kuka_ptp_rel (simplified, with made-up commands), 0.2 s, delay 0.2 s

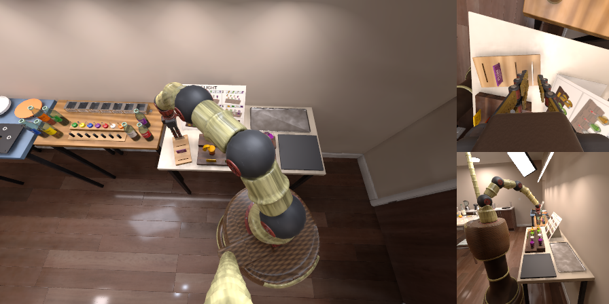R joints -20 44 42 48 0 45 -63, 701 242 94, 0 0 -100, 99 -14 0, 22. Torso joints 430. Camera 39 173 1040, 40 -17 -90, -37 -93 1

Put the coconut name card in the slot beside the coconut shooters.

PTP_REL {A1 -0.10, A2 1.18, A3 0.17, A4 -0.46, A5 -0.52, A6 -1.18, A7 -0.02}
